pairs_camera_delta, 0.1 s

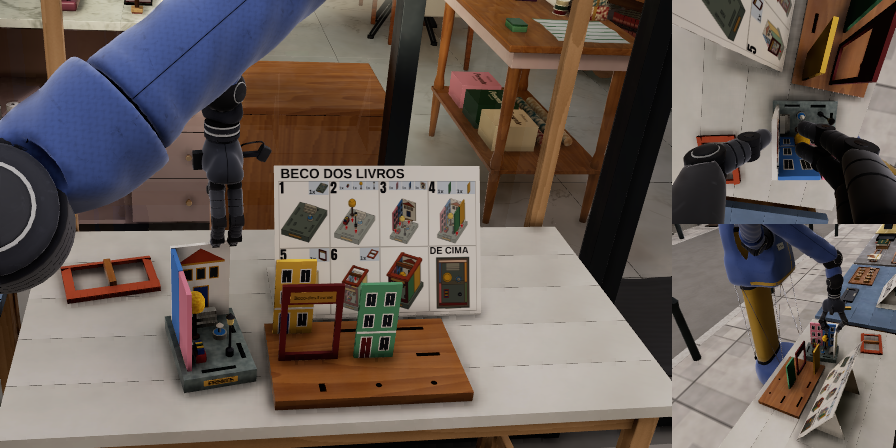R -203 9 1521, -7 88 48, 28 48 -83, 31, tips 0 -28 176, 15 26 178, -15 26 178. Base. Camera 993, 8 -87 -49

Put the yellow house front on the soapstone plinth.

position x=+59 y=+5 z=-8 rotation rx=+0.0 ry=+2.4 rz=+1.9 thumb thumb_x=+0 thumb_y=+0 thumb_z=+0 index index_x=+0 index_y=+0 index_z=+0 middle middle_x=+0 middle_y=+0 middle_z=+0 | base forward=+0 left=+0 turn_left=+0.0
